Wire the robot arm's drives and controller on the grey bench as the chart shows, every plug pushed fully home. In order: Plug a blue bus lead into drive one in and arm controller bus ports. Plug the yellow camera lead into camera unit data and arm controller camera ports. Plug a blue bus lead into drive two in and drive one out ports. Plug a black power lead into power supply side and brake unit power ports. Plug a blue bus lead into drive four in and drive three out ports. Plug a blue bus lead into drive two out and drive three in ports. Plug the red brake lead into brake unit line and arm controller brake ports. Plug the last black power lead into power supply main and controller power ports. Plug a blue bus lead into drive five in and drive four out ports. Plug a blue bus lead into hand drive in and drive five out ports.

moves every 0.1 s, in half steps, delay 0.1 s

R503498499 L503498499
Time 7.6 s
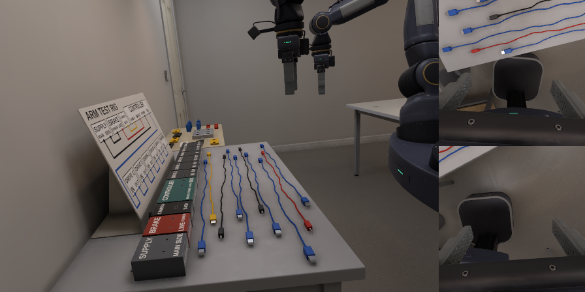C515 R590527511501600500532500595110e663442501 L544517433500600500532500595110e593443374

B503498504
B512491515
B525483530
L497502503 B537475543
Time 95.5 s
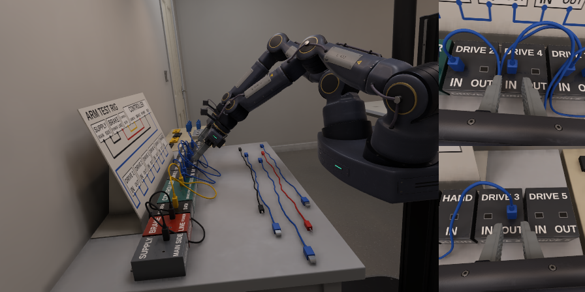C515 R471573576432573499489491599024e568476566 L471572503429571499504505600027e576491477

R554468501534466467500e478426419 L551466498481520481500
R555472499536466465500e478436419 L551470491480522479500
R554474494536466465500 L552476477476522476500
R552484487534468467500 L551484447473526472500
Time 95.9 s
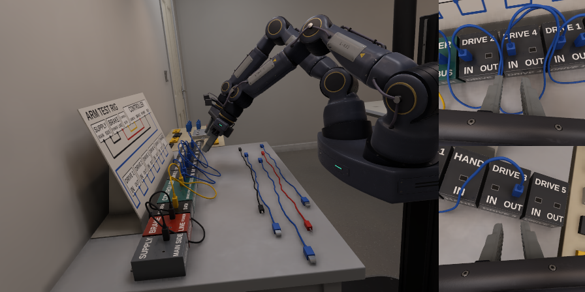C515 R481567576450586504462474589024e565463551 L481567501440580498520518596024e576478470

R551494479531470468500 L552494422472530470500
R548502469531472470500 L550502398470532469500
R546504467530472472500 L550506390468532469500
R546504467528472471500 L550508384467532466500
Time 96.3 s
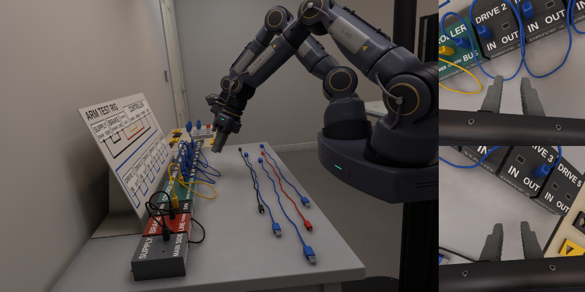C515 R491567571467593515439467572024e562457539 L492567482457590491546531583024e571465457

R546506467528472471500 L551506382465532466500
R545506466530472472500 L549506381465534466500
R546504467529472474500 L549506381467534466500
R546504467528472471500 L550506377465534466500
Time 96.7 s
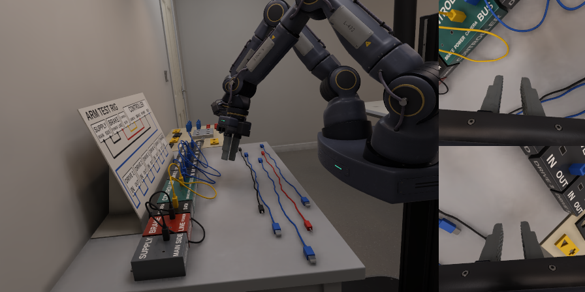C515 R500568564482594530420468551024e559454526 L501568458475594477572534561024e566459444

R546504469528472471500 L549504381467532466500e488488467
R544504468530472472500 L549502379465532466500
R544502468529472474500 L548502377465534466500
R544500468528474473500 L547502381467534466500
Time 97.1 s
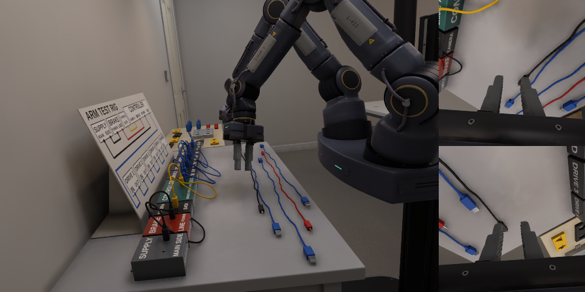C515 R509569558492589545407477528024e556453512 L511569434490590459590526534024e564456438

R546502469528472471500 L547502379467534466500
R543502470528472473500 L546502384466532468500
R541506471527474475500 L544504390467530471500
R533518475524480478500 L535516410474526475500
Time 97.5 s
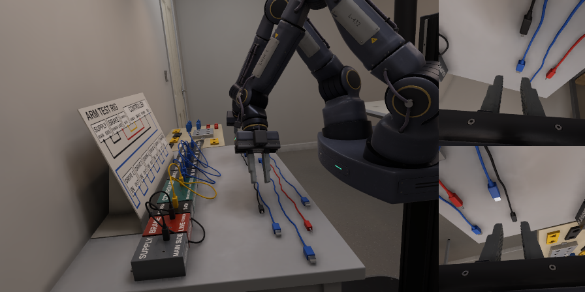C515 R518569552498579561400493506024e553455496 L520569410498580440599508507024e562456434

R524532483516486484500 L525532437481518481500
R516550490509492490500 L514550463489510490500
R508556496 L506556487
R503548499 L503546497
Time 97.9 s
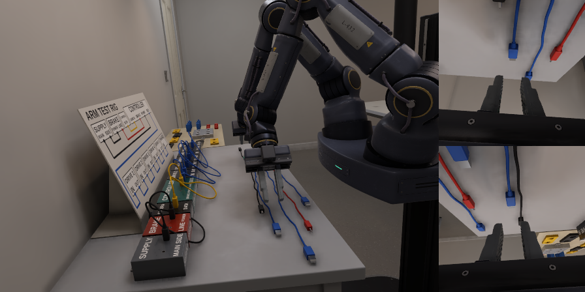C515 R521578550499574568400500498024e545465484 L523578401499574433600500498024e556463438

R503532499 L502532501
R503514499 L502514501
L502504501500500500500
hold
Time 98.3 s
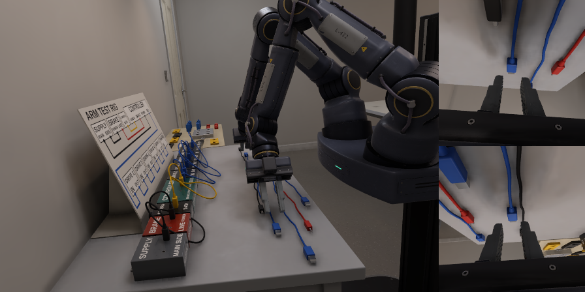C515 R521583550499574567400500498024e542469482 L523583401499574433600500498024e553466441

hold
R501504509 L502506492500498500500
R501510517 L500512485500496500500
R500518525498502499500 L500522481500494500500
R498524525 L501528484501494503500
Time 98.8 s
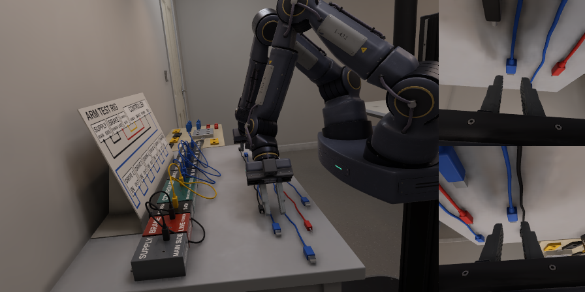C515 R521584552499574567400500498024e540471484 L523585400500574433600500500024e551469440

R501528517 L502530488
R502526507 L501526496
R502520501 L503520499
R501514498 L502514501
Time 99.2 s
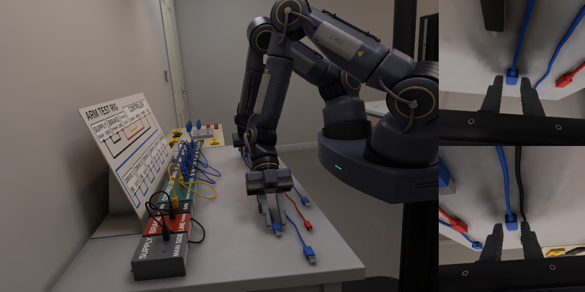C515 R520590555500575567400500499024e536477483 L523591398501574433600501502024e548473442

Le498510508
R501508498498498499476 L502504501500500500476
R501508498498498499500
hold
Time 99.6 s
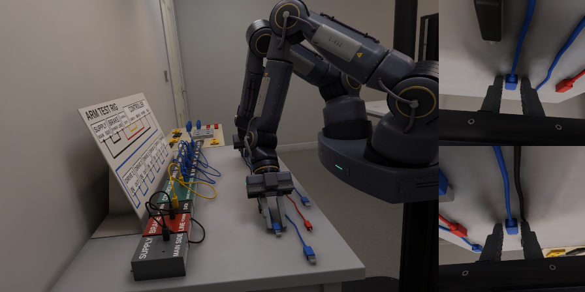C515 R520590555499574567400500499024e536478482 L523591398501574433600500502023e548474443

R503506499498500499500
L498504499
hold
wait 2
R502498501496502499500 L494496506503500503500
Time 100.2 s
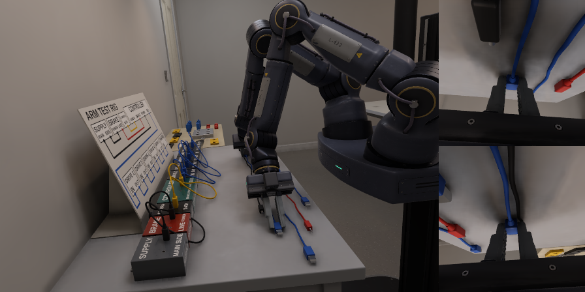C515 R520590555498574567400499499015e536478482 L523591398502574433600500503015e548474443

R497488501496504501500 L489484515505498504500
R488470505492506504500 L483464532506494506500
R480452504491508508500 L480450544510490509500
R475446507487514515500 L475448553512488514500
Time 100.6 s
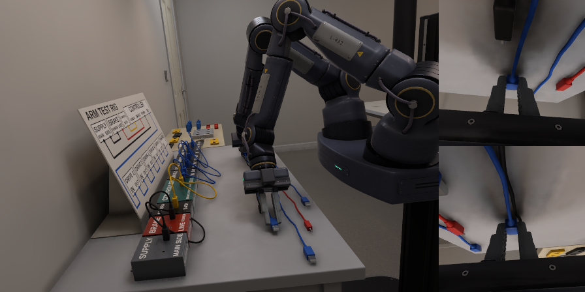C515 R518587556499577564400497502015e539470490 L520587402501576435600503505015e551468440

R471450505481520519500 L471450558517482518500
R467456506473526525500 L466456567524476524500
R465464505469530530500 L463464570529472528500
R463468505466534535500 L462468572530470531500
